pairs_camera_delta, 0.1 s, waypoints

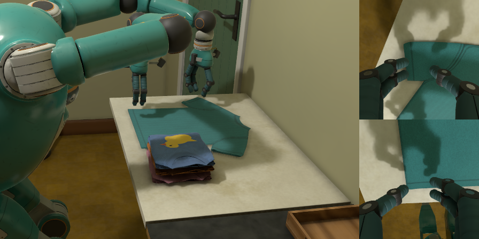R -134 -70 1539, -7 91 42, 23 42 -88, 34, tips 0 -26 145, 12 25 147, -12 25 147. L 65 -101 1656, -7 91 42, 65 36 -67, 33, tips 0 26 145, 12 -25 147, -12 -25 147. Base. Camera 1418, 6 -91 -41

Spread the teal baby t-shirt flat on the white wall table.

R: position x=-1 y=+20 z=+9 rotation rx=+0.0 ry=+0.2 rz=-0.5 grip=-1 thumb thumb_x=+0 thumb_y=+0 thumb_z=+0 index index_x=+0 index_y=+0 index_z=+0 middle middle_x=+0 middle_y=+0 middle_z=+0 | L: position x=+0 y=+13 z=+5 rotation rx=+0.3 ry=-4.4 rz=-1.9 grip=+1 thumb thumb_x=+0 thumb_y=+0 thumb_z=+0 index index_x=+0 index_y=+0 index_z=+0 middle middle_x=+0 middle_y=+0 middle_z=+0 | base forward=+0 left=+0 turn_left=+0.0
